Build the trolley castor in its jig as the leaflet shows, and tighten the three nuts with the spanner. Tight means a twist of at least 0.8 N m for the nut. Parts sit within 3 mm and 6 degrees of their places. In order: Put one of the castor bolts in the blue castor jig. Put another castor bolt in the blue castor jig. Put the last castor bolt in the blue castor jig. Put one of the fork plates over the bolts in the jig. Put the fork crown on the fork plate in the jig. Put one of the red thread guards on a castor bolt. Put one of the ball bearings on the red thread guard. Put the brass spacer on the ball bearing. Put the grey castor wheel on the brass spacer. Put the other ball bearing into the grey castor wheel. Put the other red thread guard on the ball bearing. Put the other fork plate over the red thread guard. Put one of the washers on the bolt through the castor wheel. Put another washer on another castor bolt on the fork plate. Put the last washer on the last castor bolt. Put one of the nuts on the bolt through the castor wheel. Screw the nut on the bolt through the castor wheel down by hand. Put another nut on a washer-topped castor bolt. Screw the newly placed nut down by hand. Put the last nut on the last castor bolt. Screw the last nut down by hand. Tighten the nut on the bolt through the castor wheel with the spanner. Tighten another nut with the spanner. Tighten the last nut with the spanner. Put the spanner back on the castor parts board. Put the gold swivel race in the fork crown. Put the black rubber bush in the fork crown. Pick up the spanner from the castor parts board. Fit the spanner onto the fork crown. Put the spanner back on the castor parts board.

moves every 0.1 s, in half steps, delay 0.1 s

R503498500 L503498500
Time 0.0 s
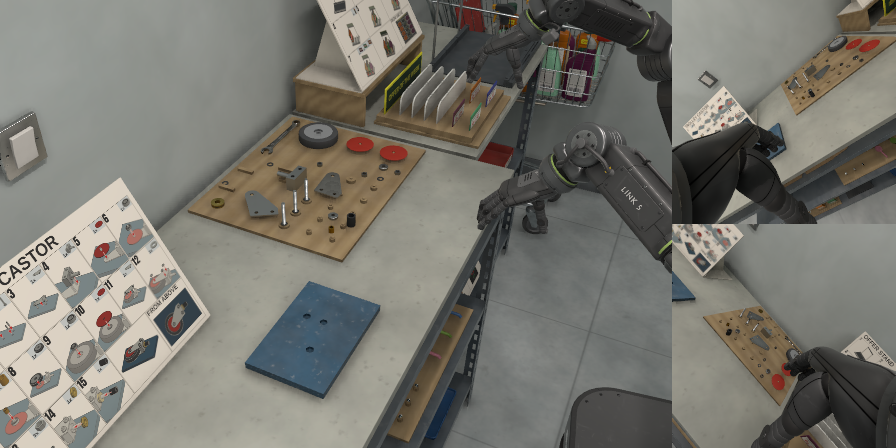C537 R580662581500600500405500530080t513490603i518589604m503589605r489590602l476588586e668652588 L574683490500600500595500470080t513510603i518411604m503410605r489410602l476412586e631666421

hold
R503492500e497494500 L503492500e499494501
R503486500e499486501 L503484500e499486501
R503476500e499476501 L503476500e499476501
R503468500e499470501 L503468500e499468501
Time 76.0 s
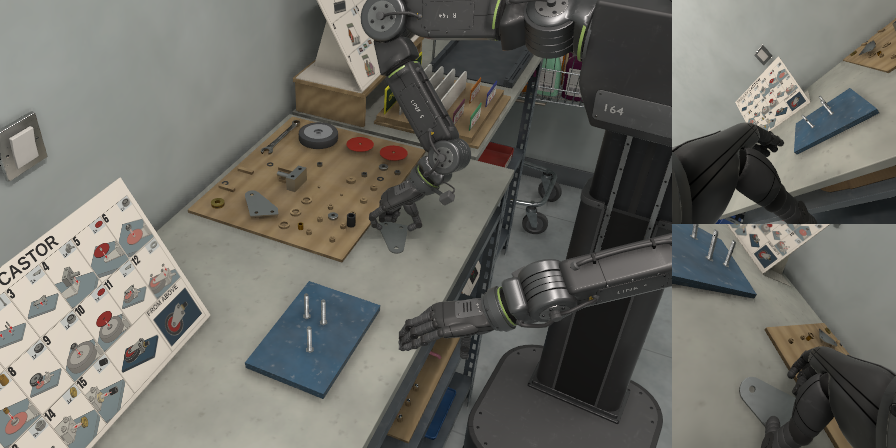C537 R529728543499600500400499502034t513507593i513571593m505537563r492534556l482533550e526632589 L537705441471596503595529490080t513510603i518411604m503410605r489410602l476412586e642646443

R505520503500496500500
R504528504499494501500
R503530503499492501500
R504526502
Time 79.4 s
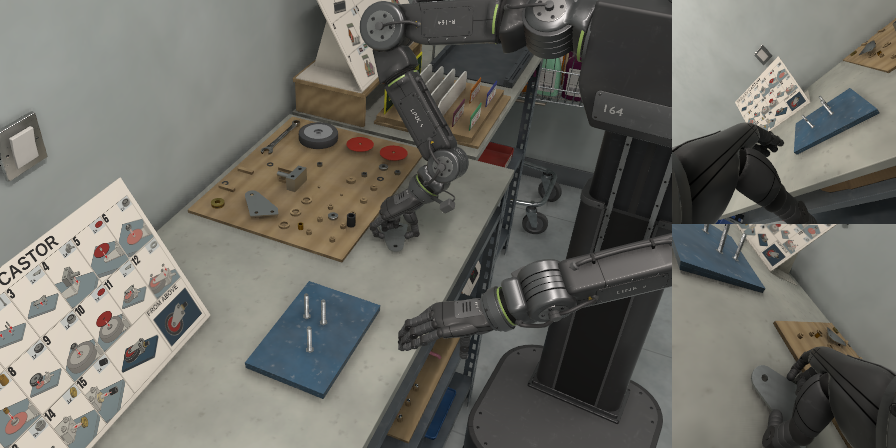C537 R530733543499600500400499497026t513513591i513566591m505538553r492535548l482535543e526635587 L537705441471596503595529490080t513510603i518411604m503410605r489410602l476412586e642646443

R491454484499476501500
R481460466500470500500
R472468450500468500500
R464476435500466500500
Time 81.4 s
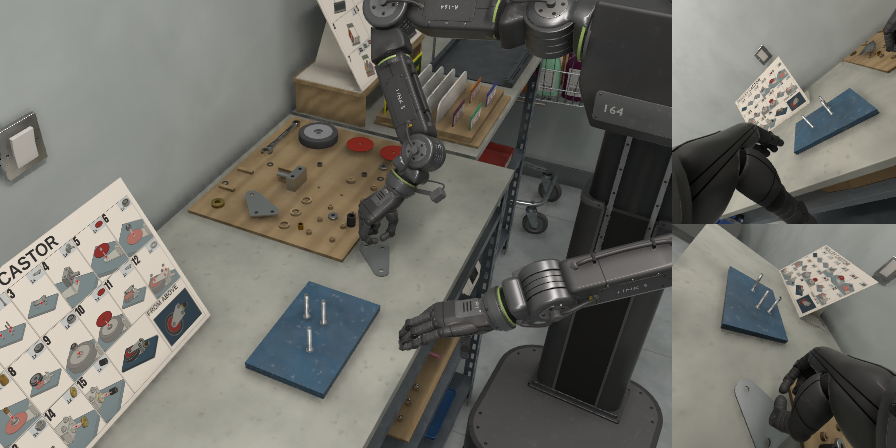C537 R519722525500600500408500461000t514529591i516544592m505537562r492533555l482533550e527629591 L537704441471596503595529490080t513510603i518411604m503410605r489410602l476412586e642646443

R507514499500518500500t500491501i498516500
R510524502501530501500t499486500i497519499
R510530502501540501500t498483501i497518499
R507528502501538501500t498486501i498514501
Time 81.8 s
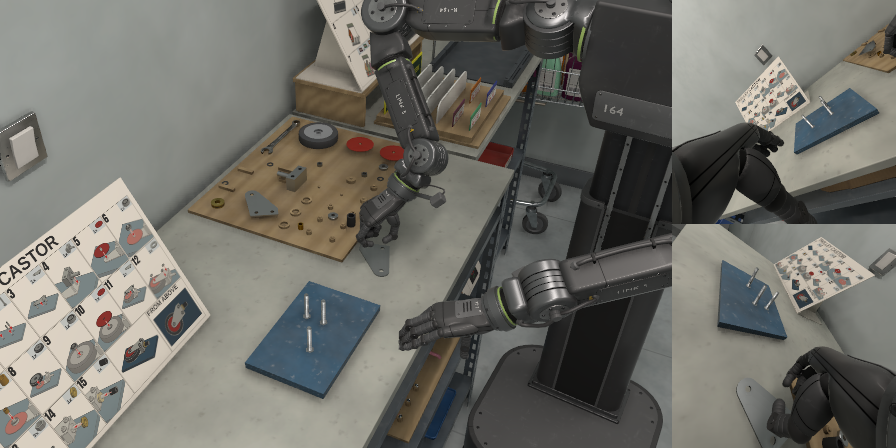C537 R520724525500600500405500469013t514522591i514558592m505537562r492533555l482533550e526632588 L537704441471596503595529490080t513510603i518411604m503410605r489410602l476412586e642646443

R506518500501526501500t499491501i499508502
R504506502
hold
hold
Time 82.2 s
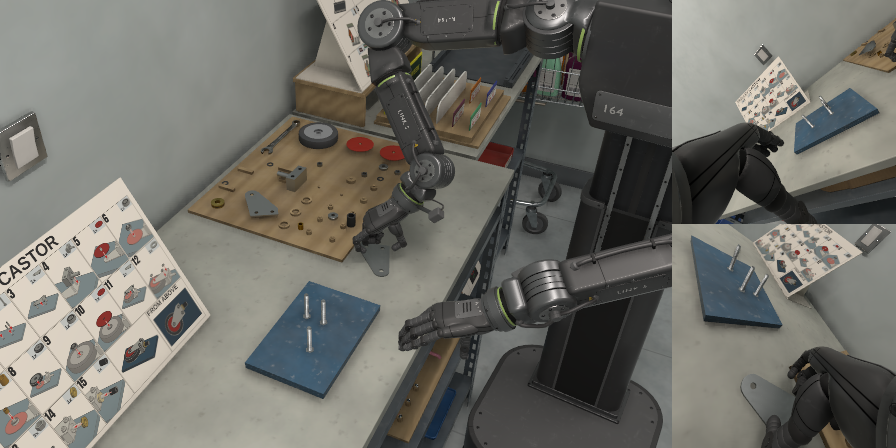C537 R521728525500600501401500486033t513508592i512571593m505537562r492533555l482533550e524636583 L537705441471596503595529490080t513510603i518411604m503410605r489410602l476412586e642646443

hold
hold
hold
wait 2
R503508500
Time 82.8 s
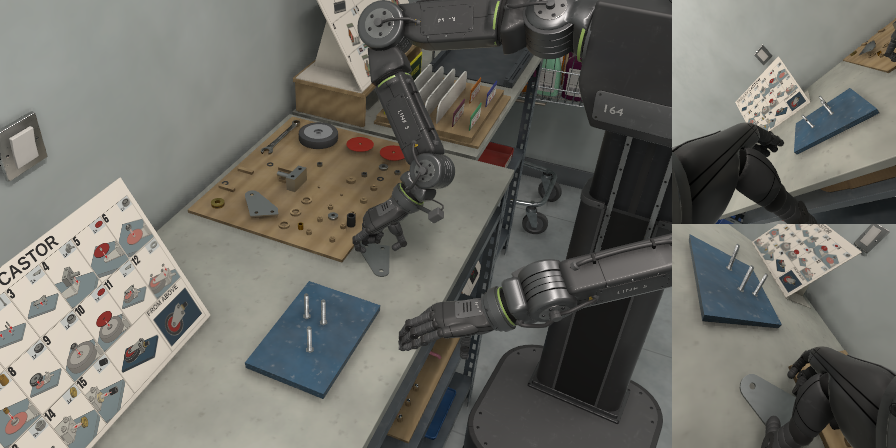C537 R520728525499600501401499486034t513507592i512571593m505537562r492533555l482533550e524636583 L537705441471596503595529490080t513510603i518411604m503410605r489410602l476412586e642646443

R501520499
R501530499499500501500
R500532497
R500528500
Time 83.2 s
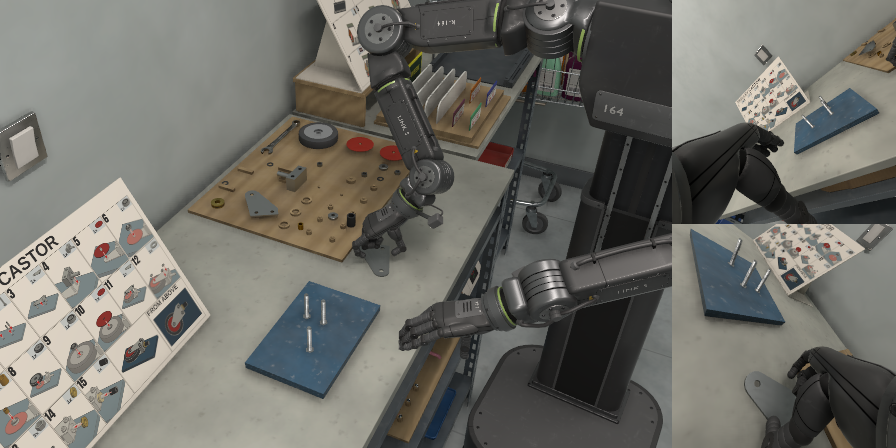C537 R520732525499600500401499486034t513507592i512571593m505537562r492533555l482533550e524637581 L537705441471596503595529490080t513510603i518411604m503410605r489410602l476412586e642646443

R501520501
R501510501
Rt501500500
hold
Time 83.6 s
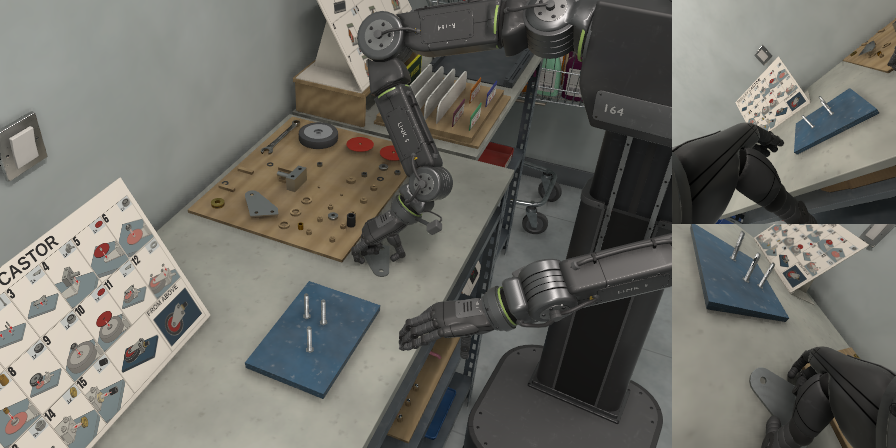C537 R520734525499600500401499486034t513508592i512572593m505537562r492533555l482533550e524639580 L537704441471596503595530490080t513510603i518411604m503410605r489410602l476412586e642646443

Rt501500501
hold
Rt501503499i501497499
Rt501505499i501494499
R501502501t500505499
hold
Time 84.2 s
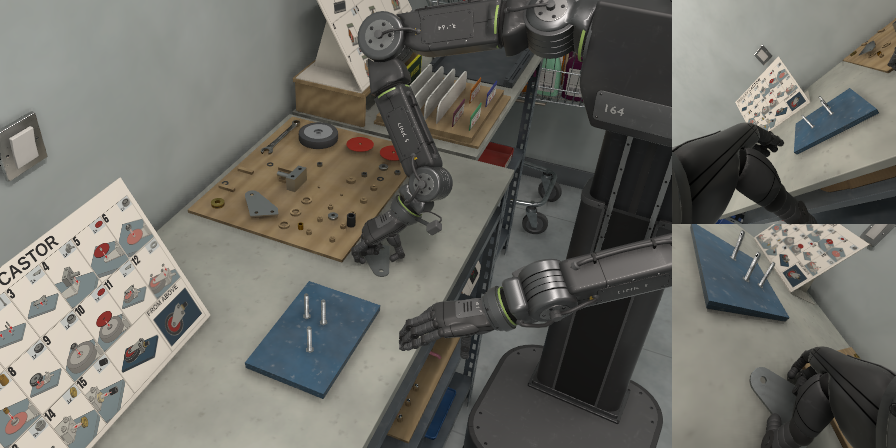C537 R520735525499600500401499486030t513510591i513569592m505537562r492533555l482533550e524639579 L537705441471596503595529490080t513510603i518411604m503410605r489410602l476412586e642646443

Rt500504500i500495500
R504498502t500500499i500495500
Ri500499500
Rt500504500i500497499m500500499r500500499l501500499
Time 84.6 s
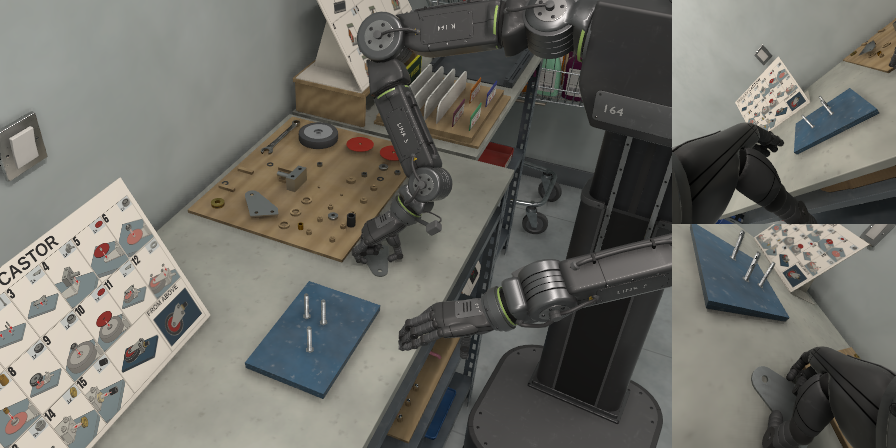C537 R520735525499600500401499486026t513512591i513565592m505537562r492533555l482533550e524639579 L537705441471596503595529490080t513510603i518411604m503410605r489410602l476412586e642646443

Rt500506500i501496499m500500498r500500498l501500498
R503500500i501495498m500500497r500500497
R501502501t500507499i501494498l500500498
Rt500508499i501493498m500500497r500500498l500500498
Rt500508498i501492498r500500498l500500498
Rt500509498m500500497r500500498l500500498
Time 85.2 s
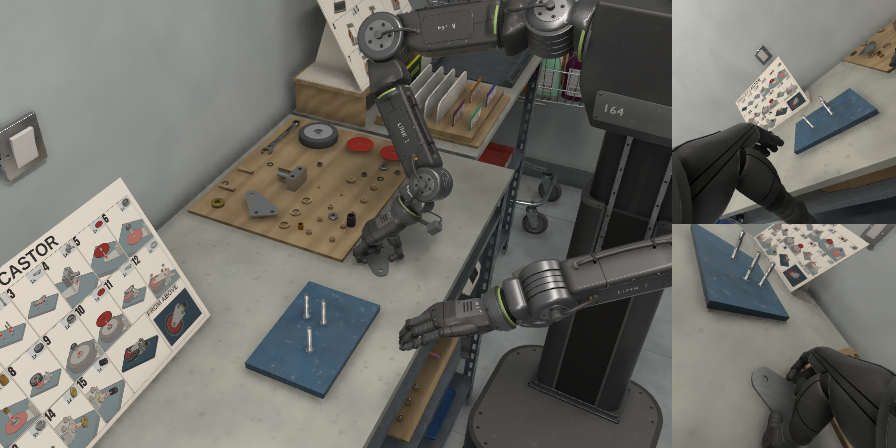C537 R520735525499600500401499486026t513512591i513565592m505537558r492533552l482533547e524640579 L537704441471596503595529490080t513510603i518411604m503410605r489410602l476412586e642646443

Rt500510498i501491497r500500498
Ri501490497m500500498r500501498l501501498
Rm500500498
hold
Rm500501498r499501499l500501499
R503498500
R503494500
R503490500
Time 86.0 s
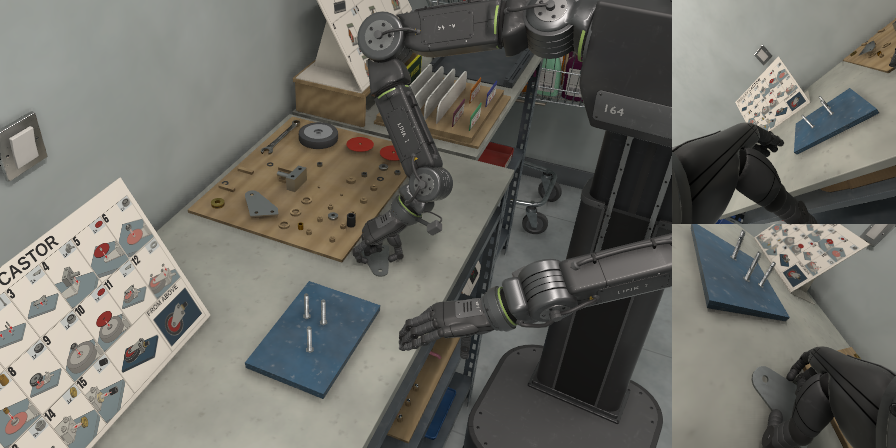C537 R520735525499600500401499486026t514513591i513566592m505538553r492535548l482535544e524640579 L537704441471596503595529490080t513510603i518411604m503410605r489410602l476412586e642646443

R501486501r500501499l499501499
R503482500
R503482500
R503486500
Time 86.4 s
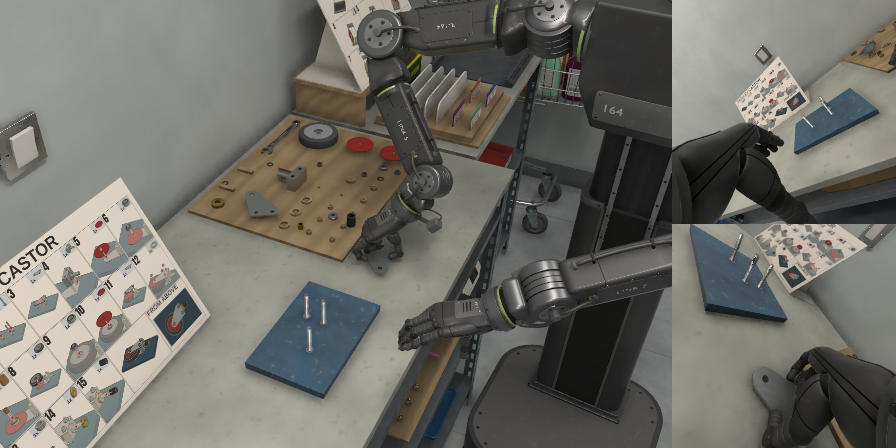C537 R520733525499600500401499486026t514513591i513566592m505538553r491536547l481535543e524639580 L537705441471596503595529490080t513510603i518411604m503410605r489410602l476412586e642646443

hold
hold
hold
hold
hold
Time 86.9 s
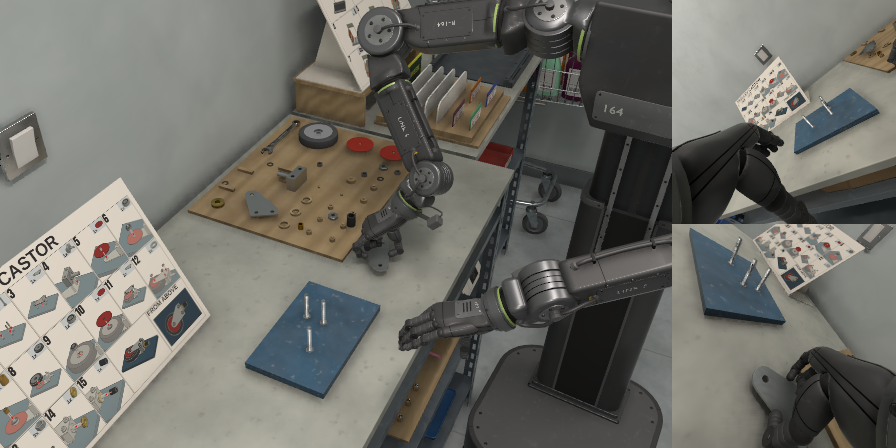C537 R520732525499600500401499486026t514513591i513566592m505538553r491536547l481536543e524638581 L537704441471596503595529490080t513510603i518411604m503410605r489410602l476412586e642646443

R503498500
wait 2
R501492499
R500488497
R498482494
R496478490
R494474484500502500500
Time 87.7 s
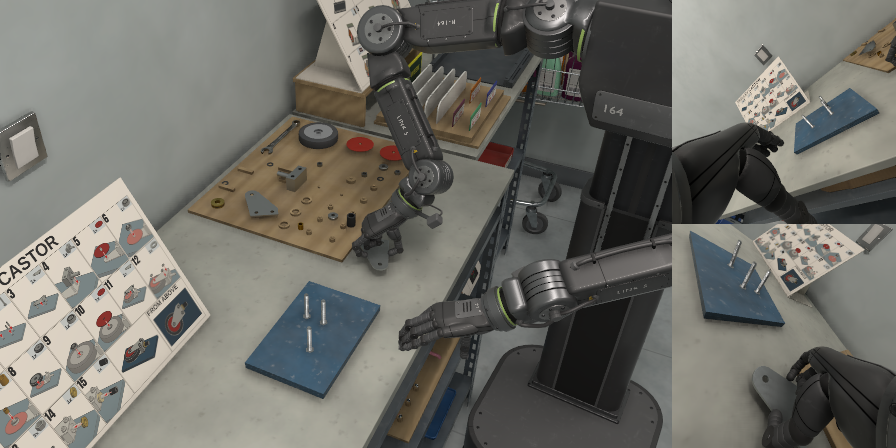C537 R520730524499600500401499486026t514513591i513566592m505538553r491536547l481536543e524637582 L537705441471596503595529490080t513510603i518411604m503410605r489410602l476412586e642646443

R490470480
R486466472500504500500
R485460468500504500500
R484456464500506500500
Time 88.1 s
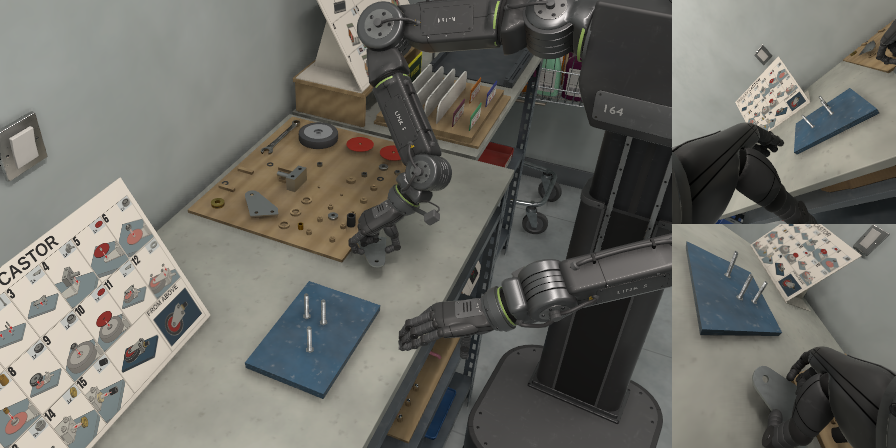C537 R518725521499600500401499488026t514513591i513566592m505538553r491536547l481536543e524636581 L537705441471596503595529490080t513510603i518411604m503410605r489410602l476412586e642646443

R481452461500506500500
R477452453500506500500
R472454447500508500500
R465460443500508500500e489498457
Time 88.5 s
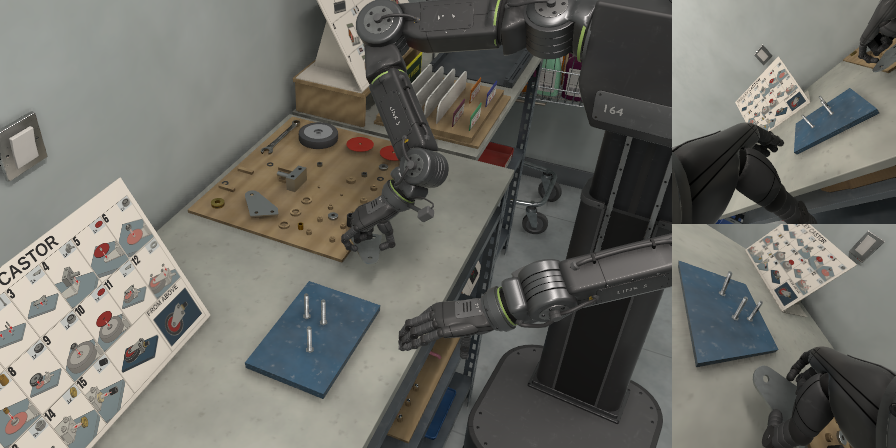C537 R514718514500600500400500491026t514513591i513565592m505538553r491536547l481536543e523635579 L537705441471596503595529490080t513510603i518411604m503410605r489410602l476412586e642646443

R463466437500508500500
R462474435501508501500
R463482431501508501500t499509497
R465486433500506500500
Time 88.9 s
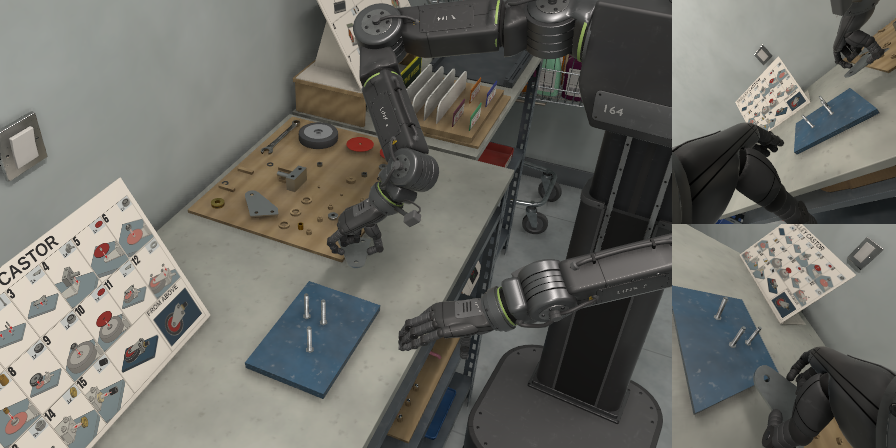C537 R507712503500600501400500496026t514513591i513565592m505538553r491536547l481536543e521635571 L537705441471596503595529490080t513510603i518411604m503410605r489410602l476412586e642646443

R465488430500506500500
R465490433500506500500
R465494433500508500500e498500425
R467496436500508500500e499490421
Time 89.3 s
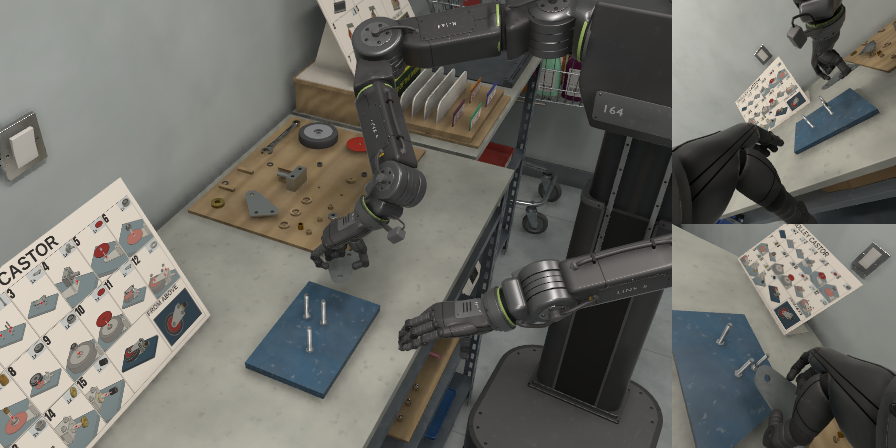C537 R500710490501600501400500500026t513514591i513566592m505538553r491536547l481536543e520637560 L537705441471596503595529490080t513510603i518411604m503410605r489410602l476412586e642646443

R468498437500506503500e502488421
R472500444500506503500e506492428
R473504452500506503500e508500434
R477506459
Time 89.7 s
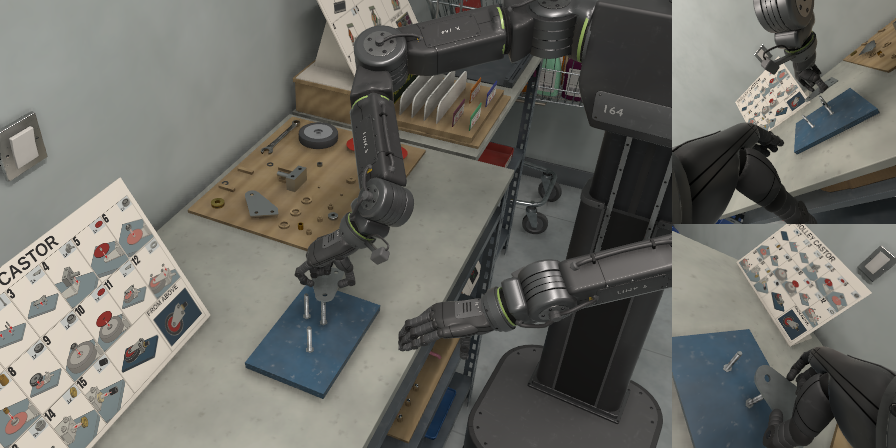C537 R494710479501600502400501505026t513514591i513566592m505538553r491536547l481536543e520635547 L537705441471596503595529490080t513510603i518411604m503410605r489410602l476412586e642646443

R482510465500504500500
R486514472
R491516478
R494512484
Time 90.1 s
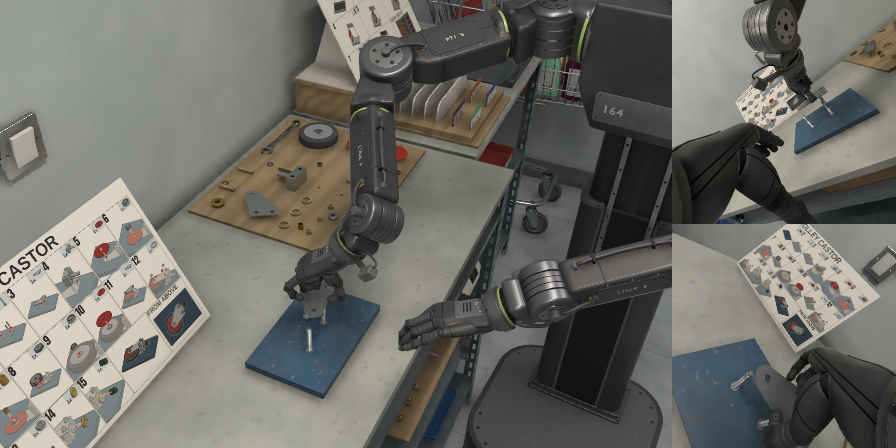C537 R490713472501600502400501507026t513514591i513566592m505538553r491536547l481536543e522637539 L537705441471596503595529490080t513510603i518411604m503410605r489410602l476412586e642646443

R495508488
R499504493
hold
hold
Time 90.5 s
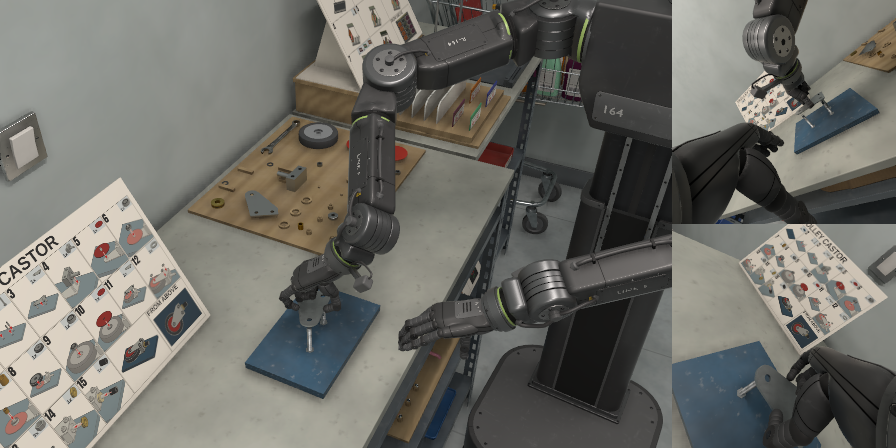C537 R489715470501600502400501508026t513514591i513566592m505538553r491536547l481536543e523638536 L537705441471596503595529490080t513510603i518411604m503410605r489410602l476412586e642646443

hold
hold
hold
R501498504
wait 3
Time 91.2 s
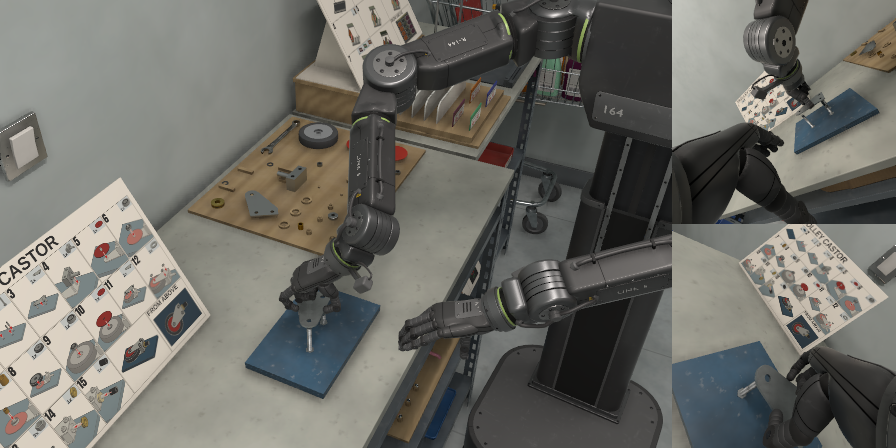C537 R489715470501600502400501508026t513514591i513566592m505538553r491536547l481536543e523639536 L537705441471596503595529490080t513510603i518411604m503410605r489410602l476412586e642646443

hold
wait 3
R503500497513502502500
R505502493524504503500e521502442
R505500493523504501500
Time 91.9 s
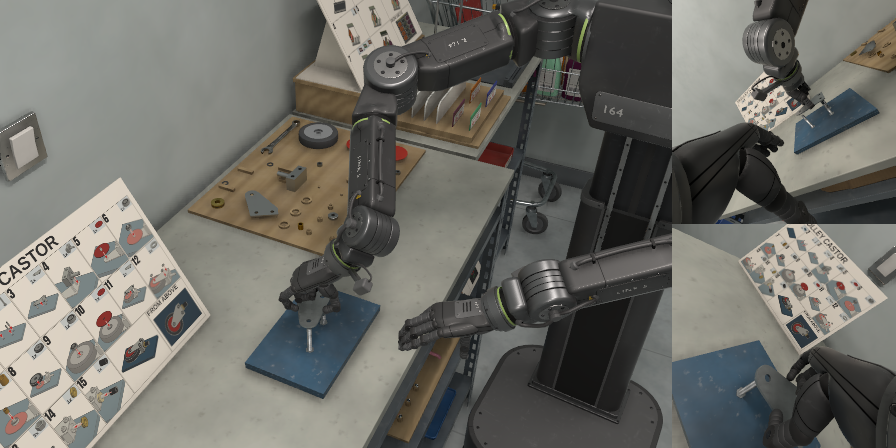C537 R488715470500600506400500508026t513514591i513566592m505538553r491536547l481536543e524639535 L537705441471596503595529490080t513510603i518411604m503410605r489410602l476412586e642646443

hold
R503496500
hold
hold
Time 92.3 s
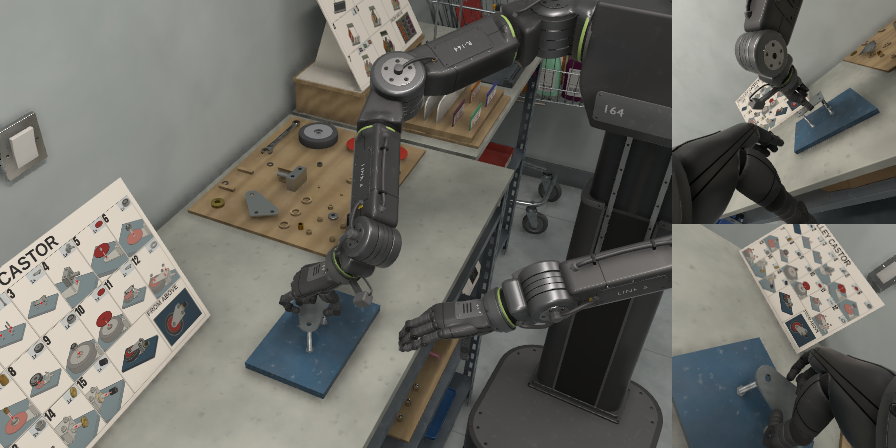C537 R489716469500599514400499510026t513514591i513566592m505538553r491536547l481536543e526639529 L537705441471596503595529490080t513510603i518411604m503410605r489410602l476412586e642646443

hold
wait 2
R504498502500498500500
R503500503
R503504503
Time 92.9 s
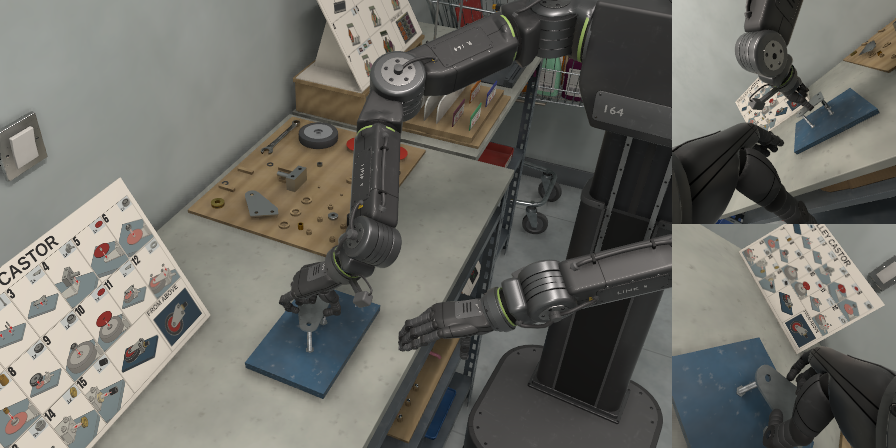C537 R489716469500599514400499509026t513514591i513566592m505538553r491536547l481536543e526639529 L537705441471596503595529490080t513510603i518411604m503410605r489410602l476412586e642646443

R503508503
R503508500
R503508500
R503506500
